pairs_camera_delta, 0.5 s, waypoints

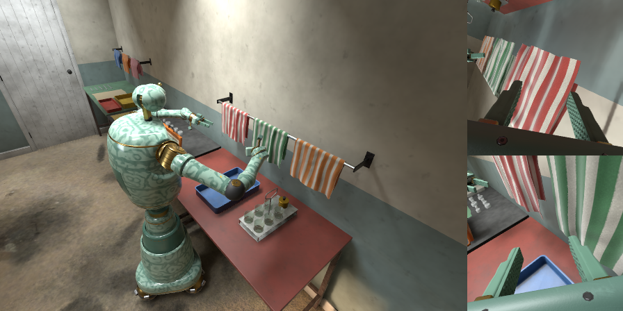R 111 -42 1415, -12 -19 97, 99 -5 11, 60. L -177 -228 1744, 91 40 -12, 28 -38 88, 59. Base. Camera 1084, 2 -84 -55

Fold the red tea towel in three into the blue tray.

R: position x=+0 y=+0 z=+0 | L: position x=-8 y=+13 z=+21 rotation rx=+10.7 ry=+1.2 rz=+4.0 | base forward=+0 left=+0 turn_left=+0.0
